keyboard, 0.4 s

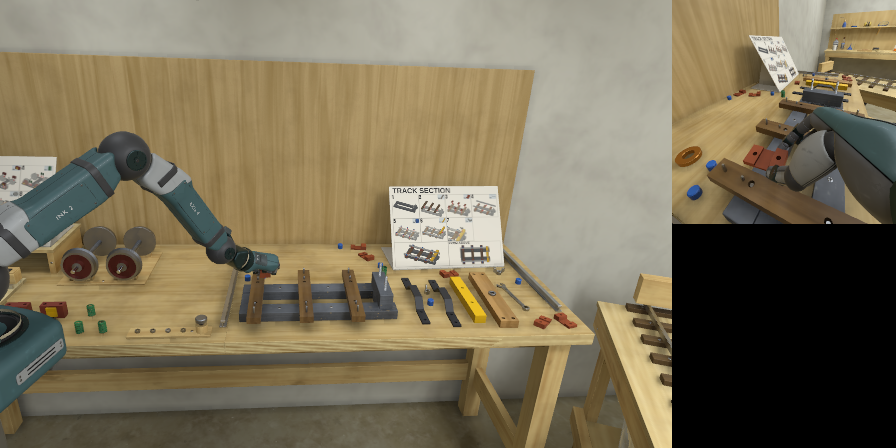R -185 675 1287, -10 76 65, 99 -1 16, 15, tips 15 26 124, 16 66 125, 7 45 62. Base. Camera 781, 1 37 93, 100 -4 0

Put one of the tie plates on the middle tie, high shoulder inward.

> d34 f1 w21 e1 x15 B 0 0 -0.1
